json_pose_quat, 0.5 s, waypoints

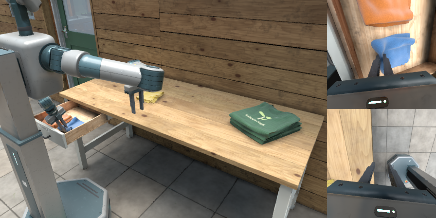R 393 -372 941, -1 0 -100, -99 14 1, 50. L 224 169 702, 33 0 -94, 94 0 33, 12. Base. Camera -569 -1301 1648, 70 54 -47, 60 -80 -3
{"right": {"position": [0.393, -0.372, 0.941], "rotation": [0.003, 0.656, -0.755, -0.002], "gripper": 0.050}, "left": {"position": [0.224, 0.169, 0.702], "rotation": [0.119, 0.696, 0.698, 0.119], "gripper": 0.012}, "base": [0.000, 0.000, 0.000]}

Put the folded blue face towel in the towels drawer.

{"left": {"position": [0.219, 0.169, 0.701], "rotation": [0.078, 0.701, 0.704, 0.080], "gripper": 0.027}}
